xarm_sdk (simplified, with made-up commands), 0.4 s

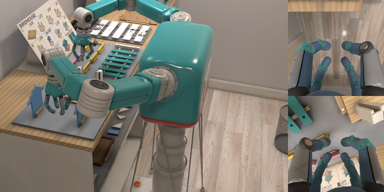R 508 -162 135, 6 4 -100, 95 30 7, 31, tips 0 -22 123, 21 0 123, 0 22 123, -21 0 123. L 379 365 215, 0 0 -100, -71 -70 0, 32, tips 0 23 123, 22 0 123, 0 -22 123, -23 0 123. Base. Camera -193 1414 1083, 19 -80 -57, -97 -26 4
right.set_servo_cartesian([507.6, -162.2, 135.3, 176.0, -1.4, 107.7])
right.set_gripper_position(206)
right.move_thumb(0.0, -22.1, 123.3)
right.move_index(21.2, 0.0, 122.9)
right.move_middle(0.0, 21.8, 123.2)
right.move_ring(-21.1, 0.0, 122.7)
left.set_servo_cartesian([379.3, 365.5, 214.6, 179.9, 0.2, -45.3])
left.set_gripper_position(217)
left.move_thumb(0.0, 23.2, 123.4)
left.move_index(22.0, 0.0, 122.7)
left.move_middle(0.0, -22.4, 123.2)
left.move_ring(-23.1, 0.0, 123.4)
base.move(0.0, 0.0, 0.0)

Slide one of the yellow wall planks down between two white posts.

right.set_servo_cartesian([516.2, -197.4, 121.3, 178.8, -1.9, 76.2])
right.set_gripper_position(205)
right.move_thumb(0.0, -21.4, 122.5)
right.move_index(21.6, 0.0, 123.1)
right.move_middle(0.0, 22.1, 123.3)
right.move_ring(-21.4, 0.0, 122.8)
left.set_servo_cartesian([379.5, 365.5, 214.5, 179.9, 0.2, -45.2])
left.move_thumb(0.0, 23.6, 123.5)
left.move_index(21.5, 0.0, 122.4)
left.move_middle(0.0, -22.6, 122.9)
left.move_ring(-23.6, 0.0, 123.8)
